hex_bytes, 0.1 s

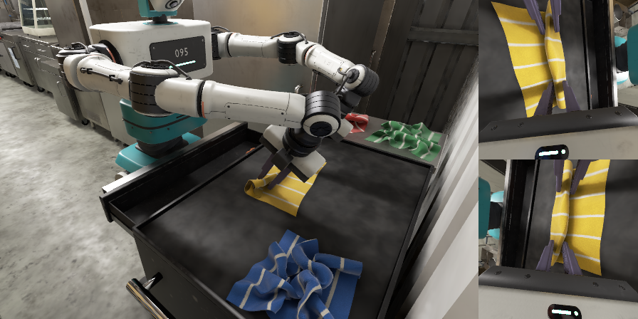R 72 392 535, -26 86 45, 71 48 -52, 23. L 156 392 653, -50 86 11, -71 -48 52, 23. Base. Camera 1382, 0 53 85, 100 0 0

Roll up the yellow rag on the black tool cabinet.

8058017C57917F27EAD2B80B8017C386480F818D22800800800
